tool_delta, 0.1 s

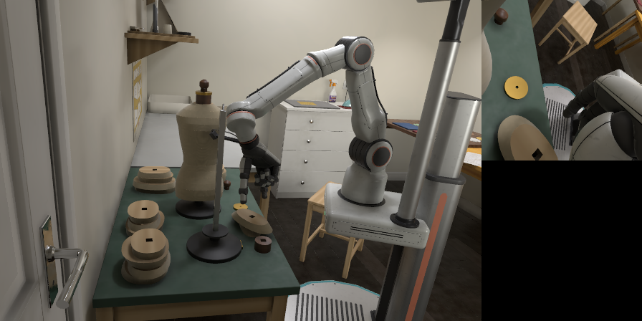R 88 497 1111, 5 96 -27, 57 19 80, 80, tips 21 -3 177, 21 136 178, 9 61 101, -14 58 88, -31 57 78. Base. Camera 608, 3 32 95, 100 -8 0

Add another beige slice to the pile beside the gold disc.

R506519448500510488518t500487499i500511499m500501504r500501503l502498504 B500500500
